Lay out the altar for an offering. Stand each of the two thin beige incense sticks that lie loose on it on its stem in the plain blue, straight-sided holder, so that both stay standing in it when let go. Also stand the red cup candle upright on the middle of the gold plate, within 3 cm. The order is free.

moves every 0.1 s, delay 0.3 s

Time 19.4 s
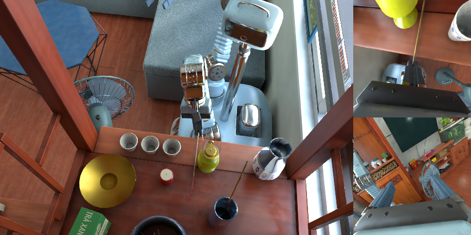C560 R476750543449507414419531550094e569744544 L522737368515591463403522513003e521743441

L501472500496500473500
L501472500495501471500
L502472500495501470500
L502472500495501470500
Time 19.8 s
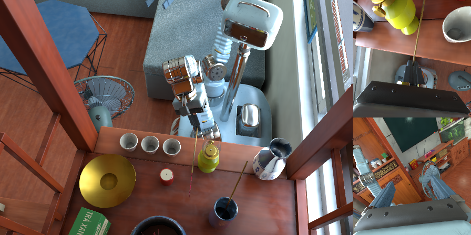C560 R476750543449507414420531550094e569744544 L521728368537584460411545512003e515742437

L501472501496500470500
L500471501496500469500
L499470501497500470500
L498468501499500470500e493508509
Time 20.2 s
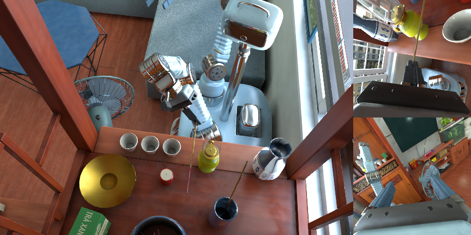C560 R476750543449507414420531551094e569744544 L521717369565561455436576510003e507745436

L496465500502499470500e499503504
L496462499504499469500e504498501
L496460497506498470500e505496497
L497459494508498471500e508493494
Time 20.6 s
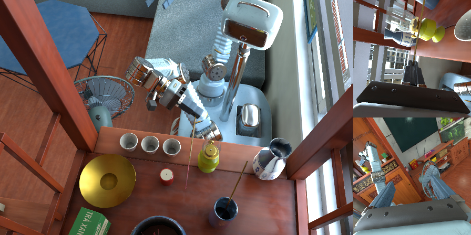C560 R476750543449507414420531551094e569744544 L520706370584529454471595507003e501749439

L498458490511498472500e513489489
L500457486513499473500e518487487
L501458482514499473500e516488487
L502459478515499474500e517488486
